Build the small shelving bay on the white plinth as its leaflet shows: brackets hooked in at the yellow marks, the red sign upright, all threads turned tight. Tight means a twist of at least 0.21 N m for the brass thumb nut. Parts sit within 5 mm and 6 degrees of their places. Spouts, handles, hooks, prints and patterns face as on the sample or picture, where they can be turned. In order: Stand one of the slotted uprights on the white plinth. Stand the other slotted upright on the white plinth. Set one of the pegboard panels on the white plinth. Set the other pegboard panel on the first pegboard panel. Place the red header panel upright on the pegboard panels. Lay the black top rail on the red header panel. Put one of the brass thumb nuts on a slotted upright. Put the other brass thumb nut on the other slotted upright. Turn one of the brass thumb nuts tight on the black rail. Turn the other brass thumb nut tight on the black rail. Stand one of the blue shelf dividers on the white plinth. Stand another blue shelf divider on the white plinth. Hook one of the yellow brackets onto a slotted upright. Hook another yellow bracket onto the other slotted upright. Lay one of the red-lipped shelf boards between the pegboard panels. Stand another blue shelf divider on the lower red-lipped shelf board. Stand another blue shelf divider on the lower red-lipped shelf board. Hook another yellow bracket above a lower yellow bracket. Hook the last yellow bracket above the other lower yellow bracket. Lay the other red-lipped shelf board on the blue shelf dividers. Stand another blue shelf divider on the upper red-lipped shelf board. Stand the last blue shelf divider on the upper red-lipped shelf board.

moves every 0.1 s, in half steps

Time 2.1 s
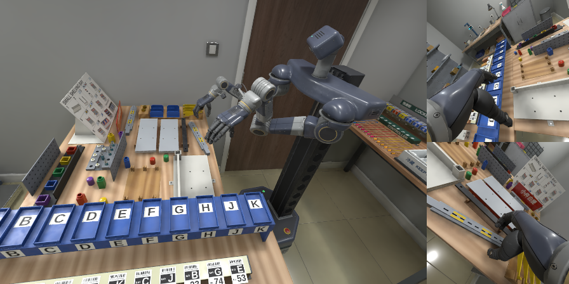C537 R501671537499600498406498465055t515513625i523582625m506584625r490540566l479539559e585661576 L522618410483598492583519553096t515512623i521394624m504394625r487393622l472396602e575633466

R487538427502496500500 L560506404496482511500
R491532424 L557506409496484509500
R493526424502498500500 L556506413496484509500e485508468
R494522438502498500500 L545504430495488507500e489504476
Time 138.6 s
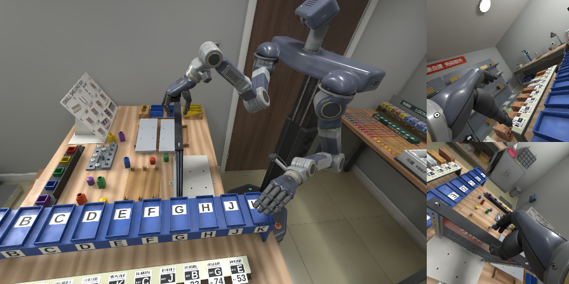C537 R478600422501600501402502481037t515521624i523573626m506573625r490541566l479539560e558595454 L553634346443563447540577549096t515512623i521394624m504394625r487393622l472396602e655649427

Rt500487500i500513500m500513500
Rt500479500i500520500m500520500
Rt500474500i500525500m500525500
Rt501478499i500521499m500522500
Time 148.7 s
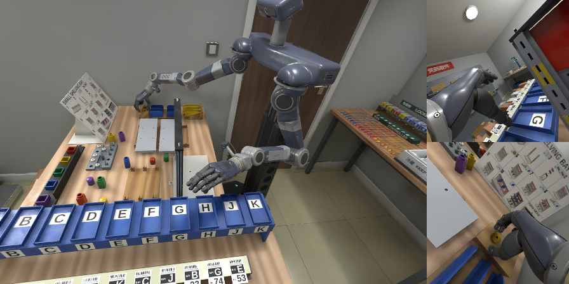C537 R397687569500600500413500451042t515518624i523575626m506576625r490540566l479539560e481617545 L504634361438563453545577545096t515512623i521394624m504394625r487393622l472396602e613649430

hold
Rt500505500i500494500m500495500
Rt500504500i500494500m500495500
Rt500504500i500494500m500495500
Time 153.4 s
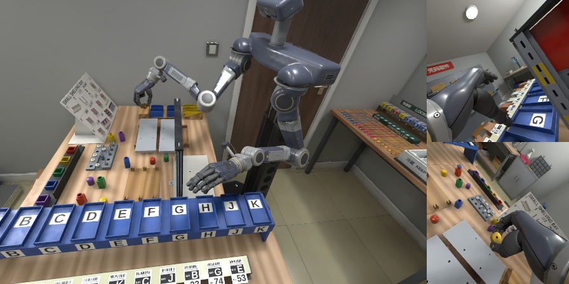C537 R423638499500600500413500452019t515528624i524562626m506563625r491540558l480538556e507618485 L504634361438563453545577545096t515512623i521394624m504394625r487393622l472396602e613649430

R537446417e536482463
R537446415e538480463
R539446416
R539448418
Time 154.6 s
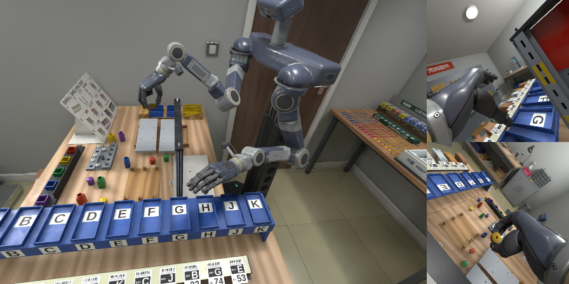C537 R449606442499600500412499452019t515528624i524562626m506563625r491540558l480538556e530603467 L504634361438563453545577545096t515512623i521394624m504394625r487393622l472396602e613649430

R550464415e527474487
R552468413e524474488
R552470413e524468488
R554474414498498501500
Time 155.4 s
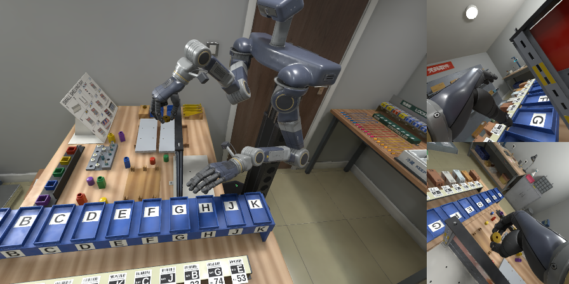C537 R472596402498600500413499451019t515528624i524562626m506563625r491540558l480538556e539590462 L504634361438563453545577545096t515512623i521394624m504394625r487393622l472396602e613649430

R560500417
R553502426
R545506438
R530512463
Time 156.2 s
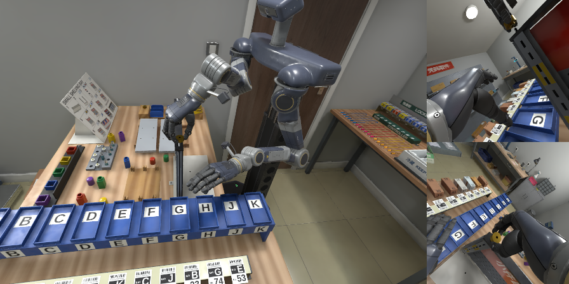C537 R485600382498600500413498451019t515528624i524562626m506563625r491540558l480538556e538581462 L504634361438563453545577545096t515512623i521394624m504394625r487393622l472396602e613649430

hold
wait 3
R500498508
hold
R500498506
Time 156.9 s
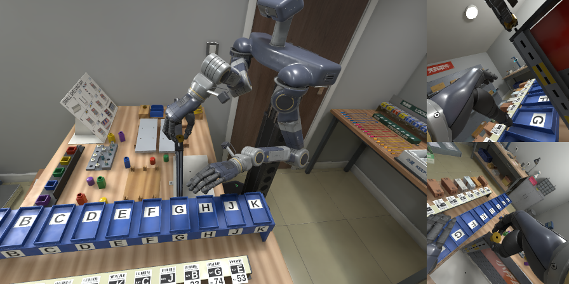C537 R485600383498600499413498451019t515528624i524562626m506563625r491540558l480538556e538582462 L504634361438563453545577545096t515512623i521394624m504394625r487393622l472396602e613649430

hold
R501498504
hold
R501502504
R500506506
R500506506
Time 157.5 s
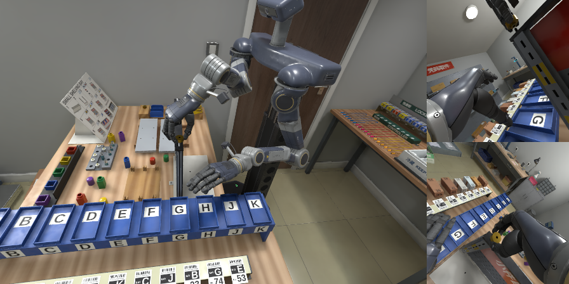C537 R485601383498600499413498451019t515528624i524562626m506563625r491540558l480538556e538583462 L504634361438563453545577545096t515512623i521394624m504394625r487393622l472396602e613649430

R502506507
R501504504
hold
R499500502
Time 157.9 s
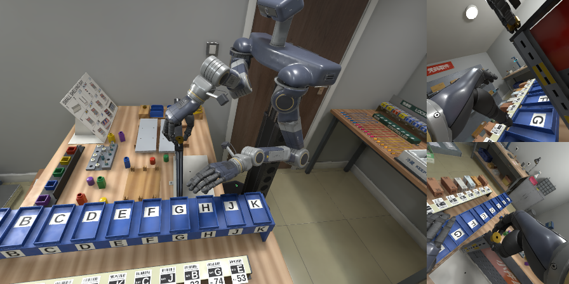C537 R485602383498600500413498451019t515528624i524562626m506563625r491540558l480538556e539584462 L504634361438563453545577545096t515512623i521394624m504394625r487393622l472396602e613649430

R500500500
R502500499
R506500502
hold
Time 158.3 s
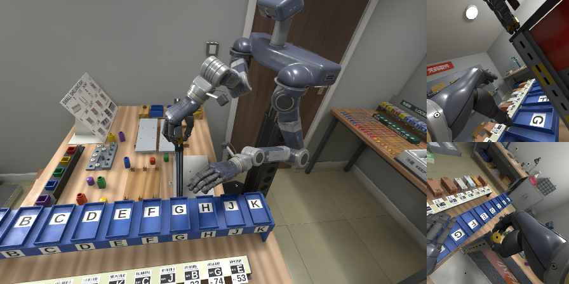C537 R485602383498600499413498451019t515528624i524562626m506563625r491540558l480538556e538583462 L504634361438563453545577545096t515512623i521394624m504394625r487393622l472396602e613649430

R505502506
R504502507
R502502509e507500498
R498504506
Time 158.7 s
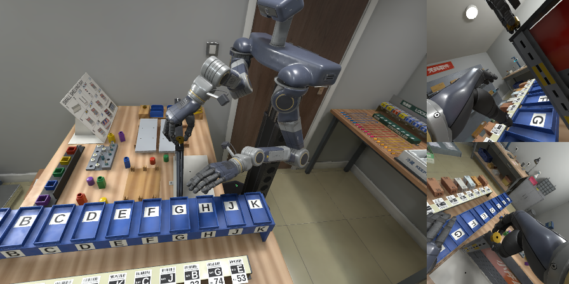C537 R485602383498600499413498451019t515528624i524562626m506563625r491540558l480538556e539584462 L504634361438563453545577545096t515512623i521394624m504394625r487393622l472396602e613649430

R499508502
R502510501
hold
hold
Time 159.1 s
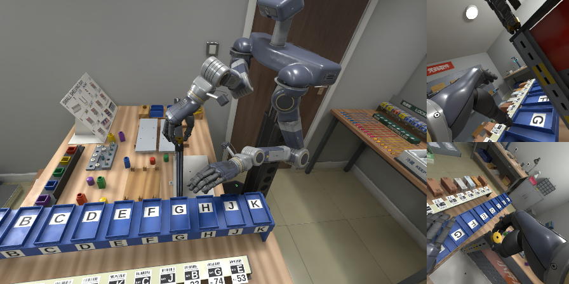C537 R485602383498600499413498451019t515528624i524562626m506563625r491540558l480538556e539584462 L504634361438563453545577545096t515512623i521394624m504394625r487393622l472396602e613649430

R502498501502500501500
R502492501
R501492502
R501492504500500500500
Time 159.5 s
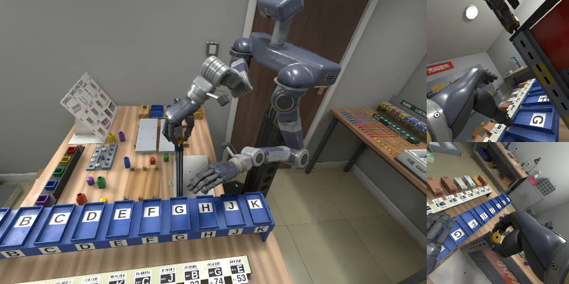C537 R485602383498600500413498451019t515528624i524562626m506563625r491540558l480538556e539582462 L504634360438563453545577545096t515512623i521394624m504394625r487393622l472396602e613649430

R503494505
hold
hold
hold
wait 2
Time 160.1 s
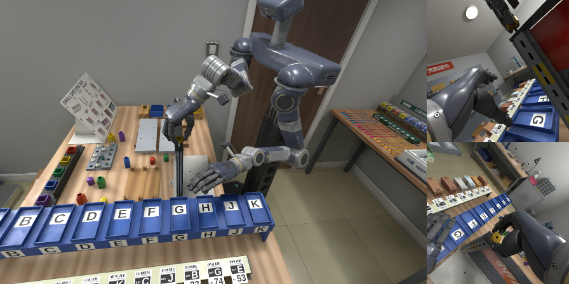C537 R485601383498600500413498451019t515528624i524562626m506563625r491540558l480538556e539582462 L504634361438563453545577545096t515512623i521394624m504394625r487393622l472396602e613649430

R503500505
R503504505
R503506505
R501504504
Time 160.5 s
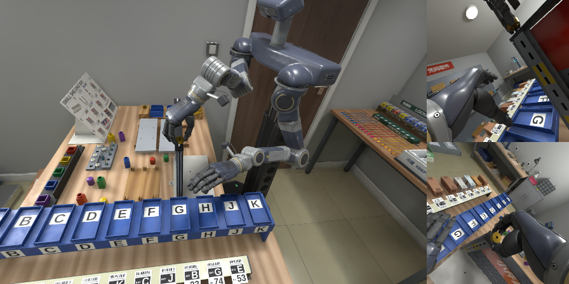C537 R485602383498600500413498451019t515528624i524562626m506563625r491540558l480538556e539583462 L504634361438563453545577545096t515512623i521394624m504394625r487393622l472396602e613649430

R499502504
R498500501
R500498500
R504498499
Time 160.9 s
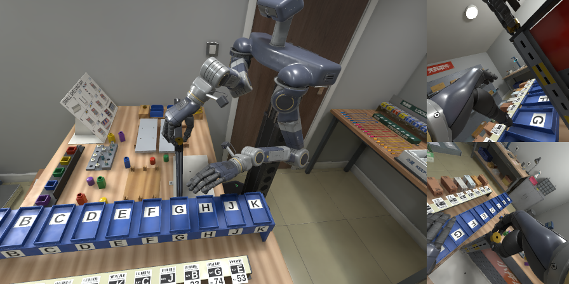C537 R485603382498600500413499451019t515528624i524562626m506563625r491540558l480538556e538583462 L504634361438563453545577545096t515512623i521394624m504394625r487393622l472396602e613649430

R506500502
R507500504
R507500506
R504498507
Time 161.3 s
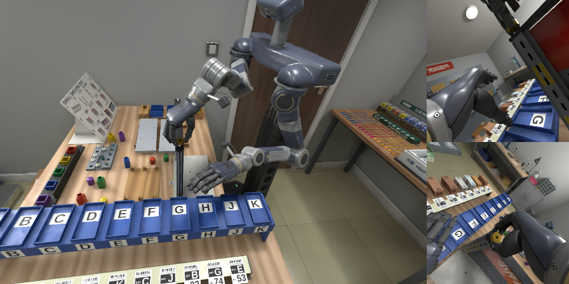C537 R486603383498600500413498451019t515528624i524562626m506563625r491540558l480538556e539583462 L504634361438563453545577545096t515512623i521394624m504394625r487393622l472396602e613649430

R500498508
R498500508
R501504504
R502504501
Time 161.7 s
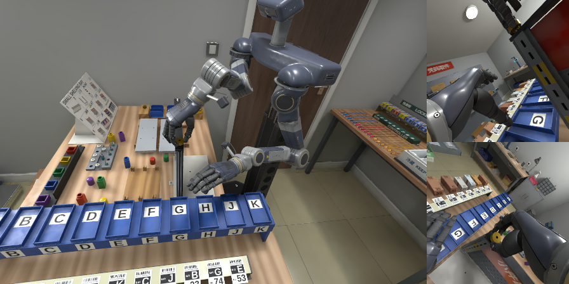C537 R485604383498600500413499451019t515528624i524562626m506563625r491540558l480538556e539584462 L504634361438563453545577545096t515512623i521394624m504394625r487393622l472396602e613649430

R502502501
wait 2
Rt501510498i499495499m500495499l500499501
Rt499500500i500499500m500499500l500500501
Rt500499500i500501500m500501500l500501500
Rt500498500i500503500m500503500l500501500
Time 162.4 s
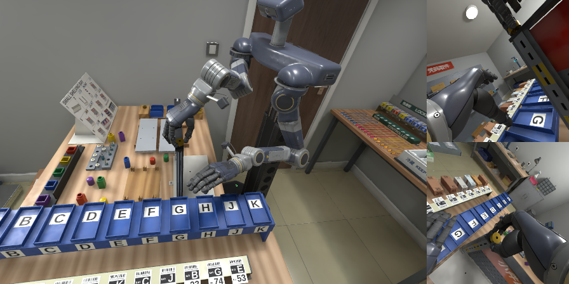C537 R485604383498600500413498451023t515526625i525563626m506564626r491541557l479538556e539584462 L504634361438563453545577545096t515512623i521394624m504394625r487393622l472396602e613649430

Rt500497500i500504500m500504500
Rt500493500i500510500m500509500r500500502
Rt500492500i500511500m500509500l500500502
Rt500495500r500500505
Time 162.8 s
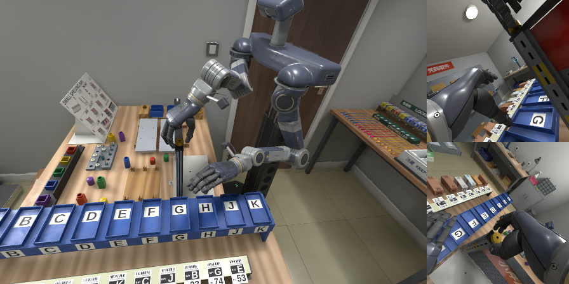C537 R485604383498600500413498451040t515519625i525574626m507574626r491541559l479538557e539584462 L504634361438563453545577545096t515512623i521394624m504394625r487393622l472396602e613649430

Ri499503500
Rl501501501
Rr500500502
Rr499500502l500501501
Rl500500501
Rr500500502
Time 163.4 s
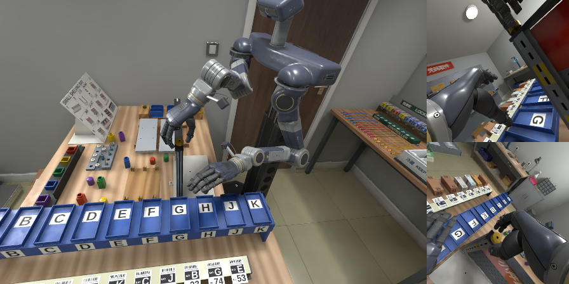C537 R485604383498600500413498451042t515518625i524575626m507575626r490540564l479539560e539584462 L504634361438563453545577545096t515512623i521394624m504394625r487393622l472396602e613649430

R501490504r500500502
R501472504
R501458504
R503458505
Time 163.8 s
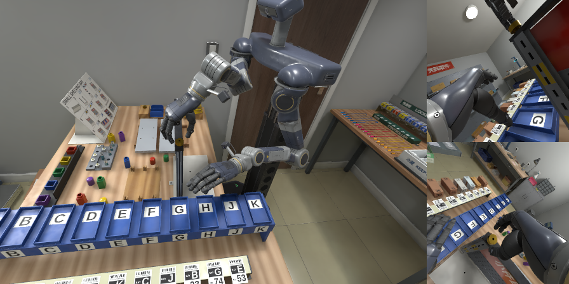C537 R485598383498600500413498451042t515518625i524575626m507575626r490540566l479539560e538580462 L504634361438563453545577545096t515512623i521394624m504394625r487393622l472396602e613649430

R503470505
hold
R501496502
hold
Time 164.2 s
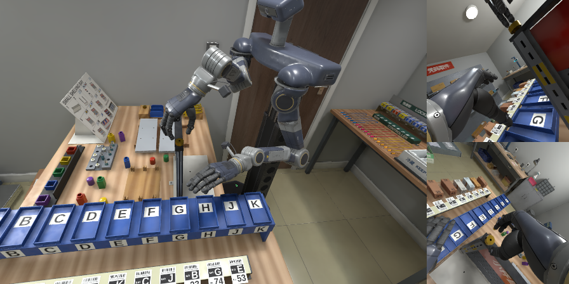C537 R485595383498600500413498451042t515518625i524575626m507575626r490540566l479539560e537577462 L504634361438563453545577545096t515512623i521394624m504394625r487393622l472396602e613649430

hold
Rt500492500i500509500m500508500
Rt500483500i500517500m500517500
Rt500476500i500524500m500524500
Rt500476498i500522498m500523499
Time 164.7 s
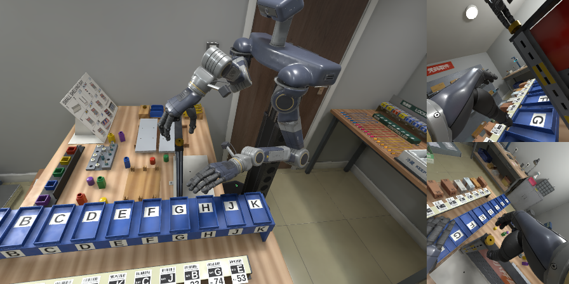C537 R485595383498600500413498451074t515503625i524592627m507591626r490540566l479539560e537577462 L504634361438563453545577545096t515512623i521394624m504394625r487393622l472396602e613649430

hold
Ri500505498
hold
hold
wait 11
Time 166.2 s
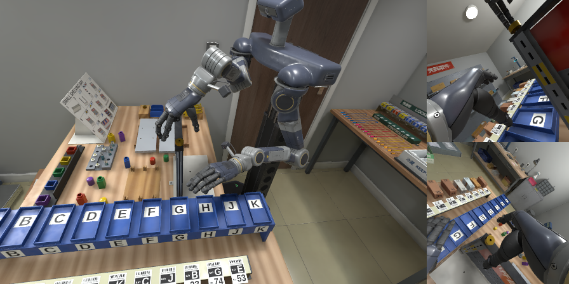C537 R485595383498600500413498451096t515488623i523601626m507606625r490540566l479539560e537577462 L504634361438563453545577545096t515512623i521394624m504394625r487393622l472396602e613649430

R489496522500502500500t500512501i500496499m500493500
R478494541501502498500t500517501i500491499m500487500
R463496564501502498500t500515501i500491500m500487500
R451498582499504498500t500513500i500489500m500488500e507540498
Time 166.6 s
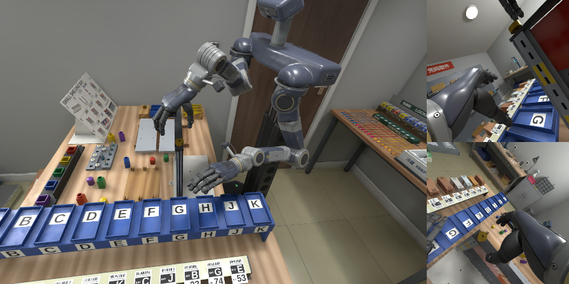C537 R480594390499600500412499452076t515503624i523593625m507594625r490540566l479539560e538582462 L504634361438563453545577545096t515512623i521394624m504394625r487393622l472396602e613649430

R444502592499504496500t500513500i500487500m500488500
R443504596499506496500t500513500m500488500
R444508598501506498500t500505500i500489500m500488500
R447512597501506498500t500503500i500495500m500495500
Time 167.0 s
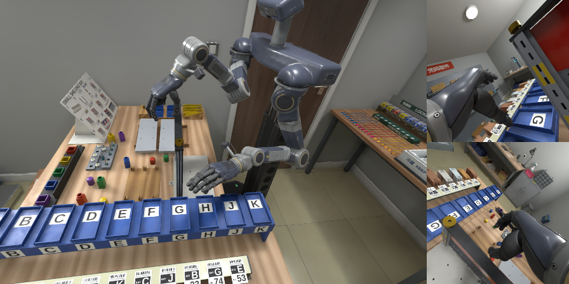C537 R468596410502600499410501456049t515516624i523580625m507580625r490540566l479539560e537591463 L504634361438563453545577545096t515512623i521394624m504394625r487393622l472396602e613649430

R449514598501508498500t500502500i500496500m500495500e484524506
R449518598501508498500t500499500i500499500m499500500
R453522597501508498500t501504500i500497500m500497500r500500499l500500499
R453524597501508498500t500502500i500499500m500499500r500500501l501500500
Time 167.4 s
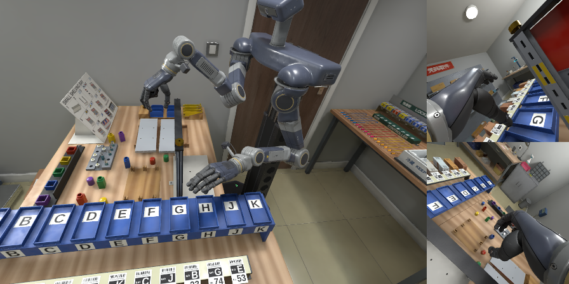C537 R456600431503600499408503461045t515516624i523576625m506577625r490540566l479539560e533598464 L504634361438563453545577545096t515512623i521394624m504394625r487393622l472396602e613649430

R453528597501508498500t501506500i500497500m500497500r500500499l500500499
R455530597501508498500t499500500i500501500m500500501r500500501l500500501e471522512
R457532598501510498500t500499500m500501500e473520513
R459534598501510498500m500501500e468520516
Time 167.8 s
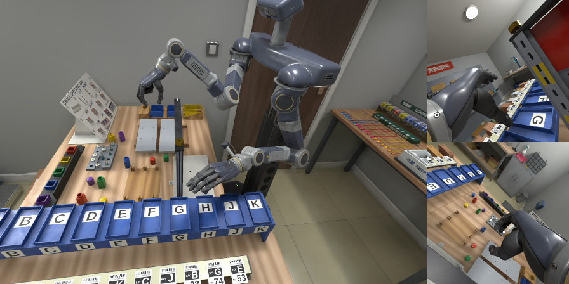C537 R446607452505600499406504467041t515519624i523575625m506575626r490540566l478539560e527603467 L504634361438563453545577545096t515512623i521394624m504394625r487393622l472396602e613649430

R459536596502510499500
R460538595502510501500l501500499
R462540595500512500500
R462542595500512500500
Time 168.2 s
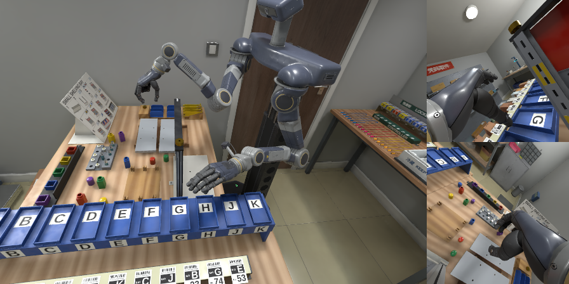C537 R437615472505600499403505475042t515518624i523576625m506576625r490540566l479539560e519609472 L504634361438563453545577545096t515512623i521394624m504394625r487393622l472396602e613649430

R464544596500512500500e468518524
R464544596502512501500e468516524
R464544594502512501500e467518528
R466546594502512501500e466520532
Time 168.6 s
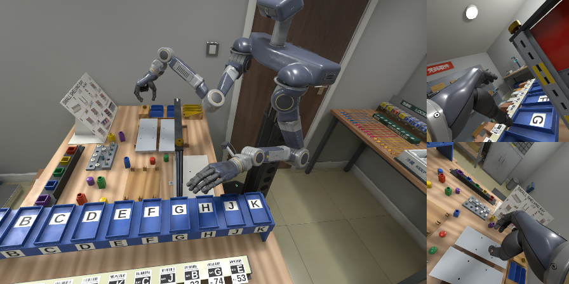C537 R429625493505600499402505483042t515518624i523576625m506576625r490540566l479539559e512613478 L504634361438563453545577545096t515512623i521394624m504394625r487393622l472396602e613649430

R466546594500514500500e465520534
R466548594500514500500e465520536
R467550592501514502500e467518536
R469550593501514502500e468516537
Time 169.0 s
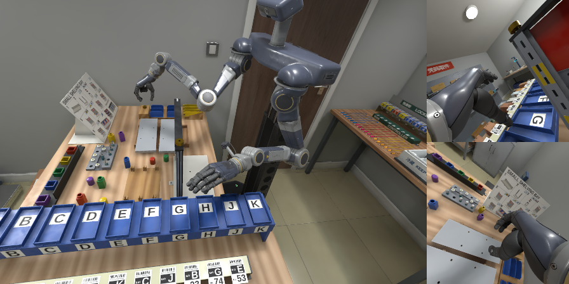C537 R421636513505600499400505494042t515518624i523576625m506576625r490540566l479539559e505617485 L504634361438563453545577545096t515512623i521394624m504394625r487393622l472396602e613649430

R469550593501514502500e468514539
R469550591501514502500
R469550591501516502500
R469550593501516502500
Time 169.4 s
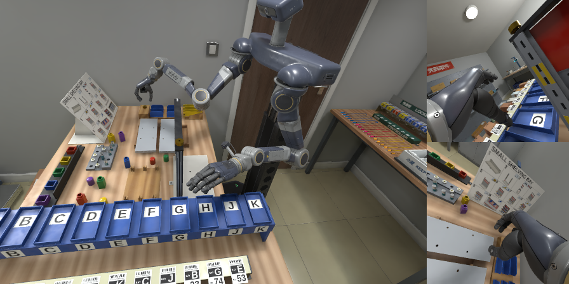C537 R414647533504600499400504505042t515518624i523576625m506576625r490540566l479539559e498620494 L504634361438563453545577545096t515512623i521394624m504394625r487393622l472396602e613649430

R469550593501516502500
R471550592501516502500e470502547
R471550592501518502500e469498549
R469550591501518502500e470500554
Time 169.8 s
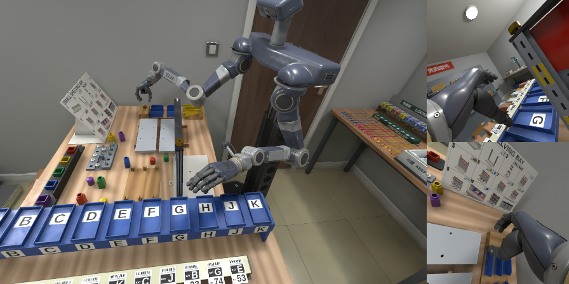C537 R407659553503600499402503517042t515518624i523576625m506576625r490540566l479539559e491621505 L504634361438563453545577545096t515512623i521394624m504394625r487393622l472396602e613649430

R469550591501518502500e470500560
R469550591501518504500e473498563
R470546587501518504500e475494564
R473542578501516504500
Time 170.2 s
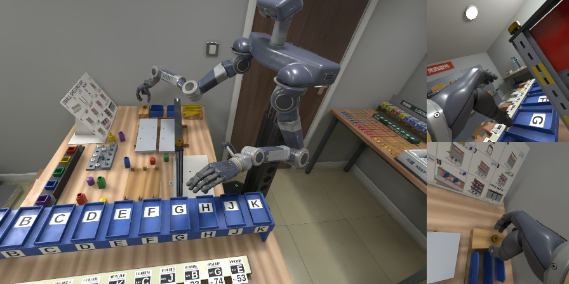C537 R400670572502600499405502530042t515518624i523576625m506576625r490540566l479539559e485620519 L504634361438563453545577545096t515512623i521394624m504394625r487393622l472396602e613649430

R482534553501512502500
R490526528
R495512509501502502500
hold
